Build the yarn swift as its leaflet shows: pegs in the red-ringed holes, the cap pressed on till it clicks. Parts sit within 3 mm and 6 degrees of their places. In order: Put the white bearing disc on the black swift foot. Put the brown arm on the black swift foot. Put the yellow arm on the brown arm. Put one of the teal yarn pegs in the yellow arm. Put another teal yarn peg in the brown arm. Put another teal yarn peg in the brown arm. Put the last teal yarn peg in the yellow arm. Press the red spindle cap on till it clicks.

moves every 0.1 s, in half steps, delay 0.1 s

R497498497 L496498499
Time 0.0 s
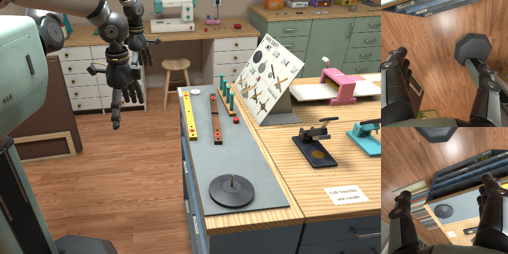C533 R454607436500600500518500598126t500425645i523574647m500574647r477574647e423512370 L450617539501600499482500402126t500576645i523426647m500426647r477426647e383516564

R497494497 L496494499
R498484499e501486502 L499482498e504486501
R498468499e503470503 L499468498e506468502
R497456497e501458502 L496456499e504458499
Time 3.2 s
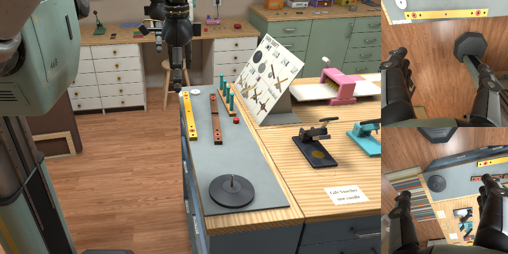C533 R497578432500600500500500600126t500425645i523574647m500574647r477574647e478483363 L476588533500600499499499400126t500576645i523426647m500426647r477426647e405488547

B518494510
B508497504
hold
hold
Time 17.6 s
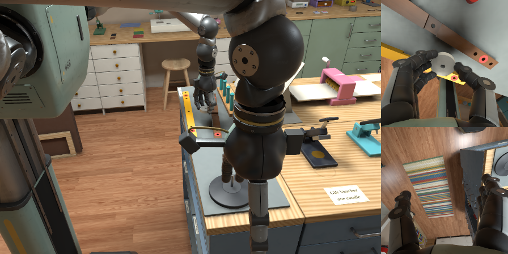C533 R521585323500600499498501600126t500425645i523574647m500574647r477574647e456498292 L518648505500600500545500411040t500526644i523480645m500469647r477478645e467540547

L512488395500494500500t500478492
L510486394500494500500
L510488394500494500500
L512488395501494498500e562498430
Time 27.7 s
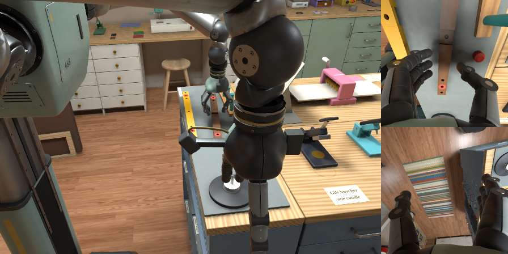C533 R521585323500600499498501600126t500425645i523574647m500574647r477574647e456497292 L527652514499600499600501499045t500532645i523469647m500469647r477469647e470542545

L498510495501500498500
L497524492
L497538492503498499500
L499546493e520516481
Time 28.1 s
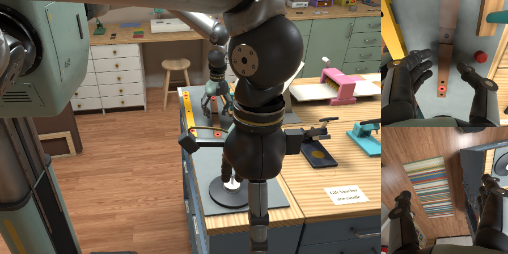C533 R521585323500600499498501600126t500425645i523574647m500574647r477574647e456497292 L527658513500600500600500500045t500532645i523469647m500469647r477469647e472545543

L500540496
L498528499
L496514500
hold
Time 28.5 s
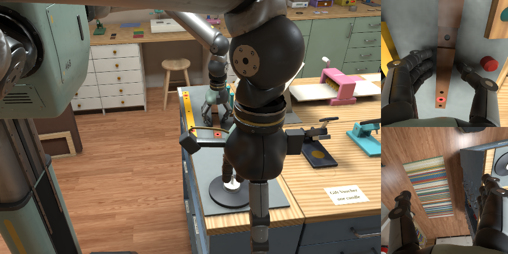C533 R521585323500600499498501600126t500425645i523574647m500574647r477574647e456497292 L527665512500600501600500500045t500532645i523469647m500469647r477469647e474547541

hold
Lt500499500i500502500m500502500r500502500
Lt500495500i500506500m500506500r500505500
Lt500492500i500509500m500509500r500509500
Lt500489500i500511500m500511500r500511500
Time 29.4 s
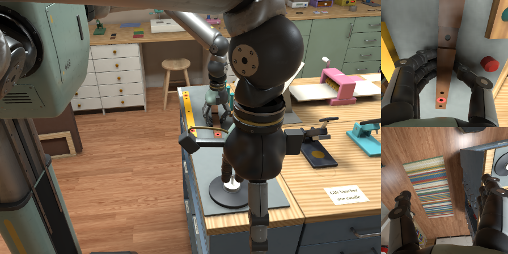C533 R521585323500600499498501600126t500425645i523574647m500574647r477574647e456497292 L527664512500600501600500500027t500524645i523479647m500479647r477479647e474547541

Lt500470486i500516494m500516494r500516494
Lt500467483i500518493m500518493r500518493
Lt500467483i500518493m500519493
Lr500518493
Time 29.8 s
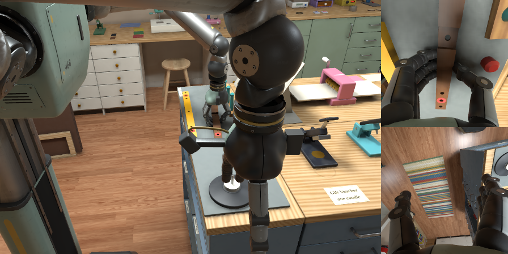C533 R521585323500600499498501600126t500425645i523574647m500574647r477574647e456497292 L527665512500600501600500500024t500522644i523481646m500480647r477480646e474547541

hold
hold
L498480499
L498458499
L499432497
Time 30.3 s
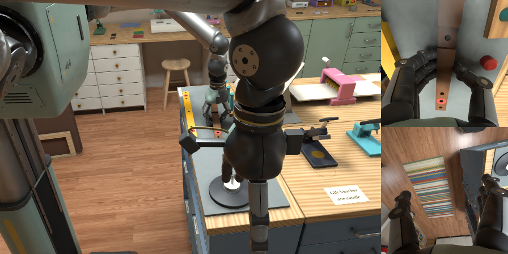C533 R521585323500600499498501600126t500425645i523574647m500574647r477574647e456497292 L527660512500600501600500500024t500522644i523481646m500480647r477480646e473545542

L496414494500502500500
L495402478500508500500
L494404462500514500500
L492420438499524502500
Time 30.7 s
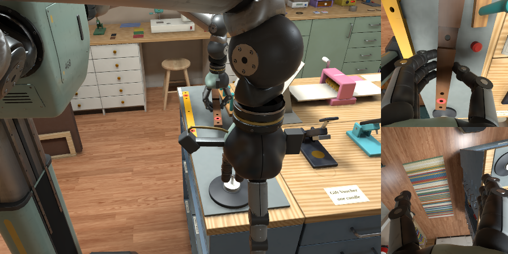C533 R521585323500600499498501600126t500425645i523574647m500574647r477574647e456497292 L527641508501600500600499494024t500522644i523481646m500480647r477480646e470537545

L491442421501530503500e531466473
L492468410502534501500
L491486407500536500500
L489498406500536500500
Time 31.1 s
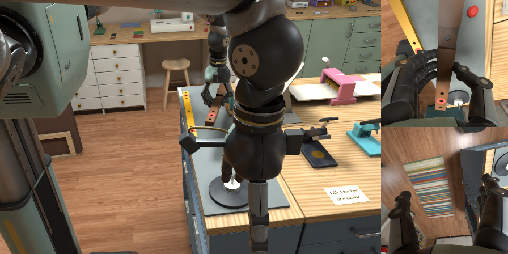C533 R521585323500600499498501600126t500425645i523574647m500574647r477574647e456497292 L525633489501600500595500470024t500522644i523481646m500480647r477480646e477532538

L489504406500536500500
L489506406500536500500e551498440
L491504407500536500500e548498436
L489504406500536500500e546500431
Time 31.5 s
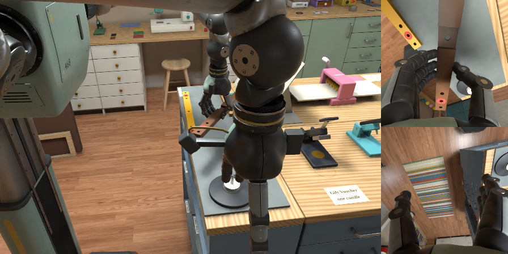C533 R521585323500600499498501600126t500425645i523574647m500574647r477574647e456497292 L523634468500600500583500445024t500522644i523481646m500480647r477480646e488532526

L489506406500536500500e543504428
L493502408500536500500e540498426
L490504409500536500500
L490504409500536500500
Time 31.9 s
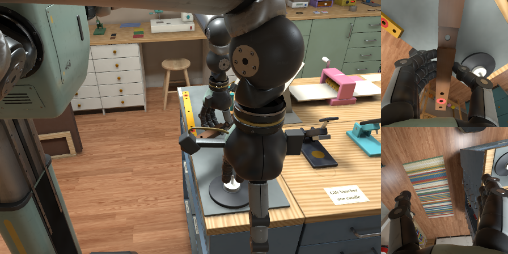C533 R521585323500600500498500600126t500425645i523574647m500574647r477574647e456497292 L521636447500600500565500424024t500522644i523481646m500480647r477480646e497532510

L490506409498536499500
L490506409498536499500
L490504409500536500500
L492504410500534500500
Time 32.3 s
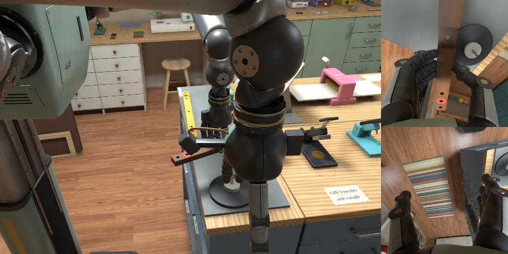C533 R521585323500600499498501600126t500425645i523574647m500574647r477574647e456497292 L520637426499600500541500409024t500522644i523481646m500480647r477480646e502533491

L492504410501534498500
L490508413499534497500e504500409
L490512422498530499500
L495522451498520499500
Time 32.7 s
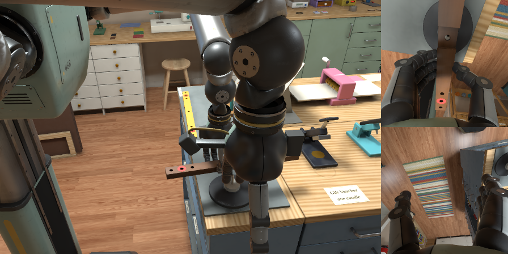C533 R521585323500600500498500600126t500425645i523574647m500574647r477574647e456497292 L518640406500600500517500401024t500522644i523481646m500480647r477480646e503534472

L497528483500508500500
L498518499
L498504504
L498498504499500497500
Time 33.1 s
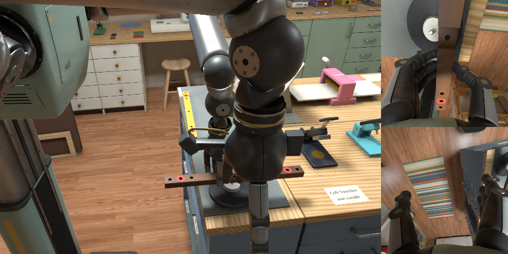C533 R521585323500600500498500600126t500425645i523574647m500574647r477574647e456497293 L518644404499600500513500401024t500522644i523481646m500480647r477480646e503537469

L496498503
hold
hold
hold
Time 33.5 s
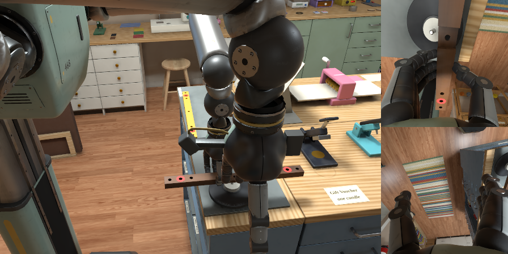C533 R521585323500600500498500600126t500425645i523574647m500574647r477574647e456497292 L518644404500600500513500401024t500522644i523481646m500480647r477480646e503537469

hold
L497498505
hold
hold
hold
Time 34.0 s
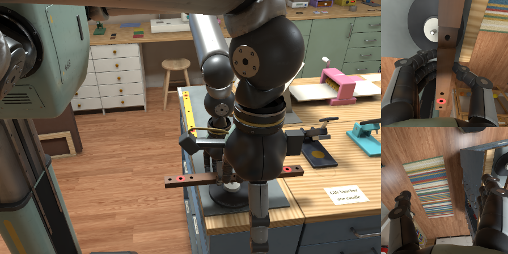C533 R521585323500600500498500600126t500425645i523574647m500574647r477574647e456497292 L518644404500600500513500401024t500522644i523481646m500480647r477480646e503537469

L497498505
L498498510
L497500512
L496500514
L496500514501500498500
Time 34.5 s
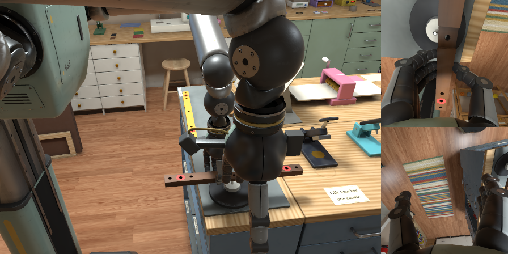C533 R521585323500600500498500600126t500425645i523574647m500574647r477574647e456497292 L517644406500600500513500401024t500522644i523481646m500480647r477480646e504537471

L496500514
L496500514
L496500514
L497500512501502498500
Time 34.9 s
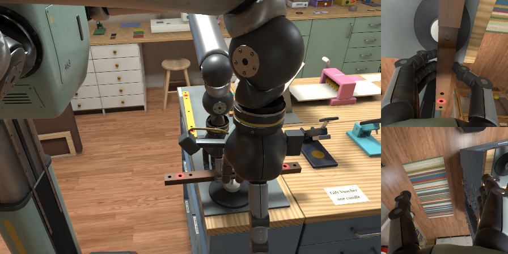C533 R521585323500600500498500600126t500425645i523574647m500574647r477574647e456497292 L517645408501600500513500401024t500522644i523481646m500480647r477480646e504537473

L498500513
L498500513
L497502512
L497504507
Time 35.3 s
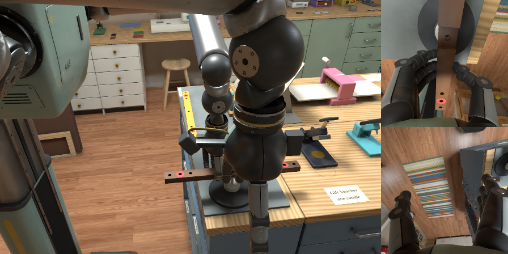C533 R521585323500600500498500600126t500425645i523574647m500574647r477574647e456497292 L517646411501600501512500401024t500522644i523481646m500480647r477480646e504537475

L498506504
L496508503
L496510503
L497510501
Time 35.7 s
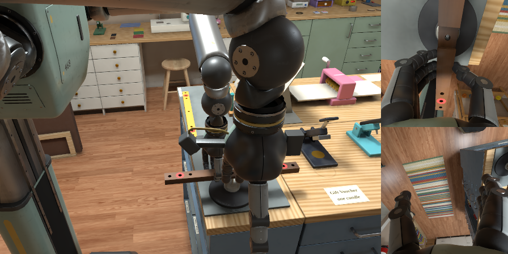C533 R521585323500600500498500600126t500425645i523574647m500574647r477574647e456497292 L517648411501600501513500401024t500522644i523481646m500480647r477480646e504538475

L497510501
L496510503
L496508503
L496508503
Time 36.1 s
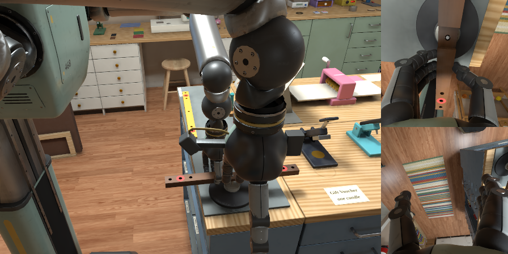C533 R521585323500600500498500600126t500425645i523574647m500574647r477574647e456497292 L517650411501600501513500401024t500522644i523481646m500480647r477480646e504540474

L496510503
L496510503
L497508501
L497508501
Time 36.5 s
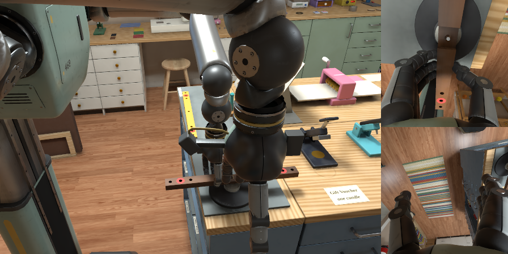C533 R521585323500600500498500600126t500425645i523574647m500574647r477574647e456497292 L517653411501600501513500401024t500522644i523481646m500480647r477480646e504542474

L497510501
L496510503
L496508503
hold
